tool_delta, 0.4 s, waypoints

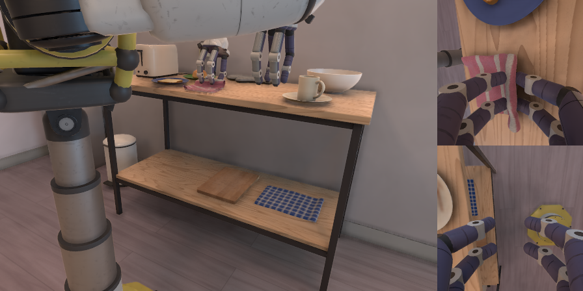R 183 120 970, 0 100 -1, -49 0 -87, 56, tips 30 -41 235, 29 41 234, -29 41 235, -29 -41 234. L -44 205 1435, -20 91 -37, 45 42 79, 11, tips 29 19 233, 29 -18 232, -29 -14 232, -29 21 232. Camera 1140, 1 36 93, 100 -3 0

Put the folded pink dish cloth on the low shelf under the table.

R500500500t500499500i500500500m500500500r500500500 L499520474483500500535t500517502i500483503m500478503r500514503
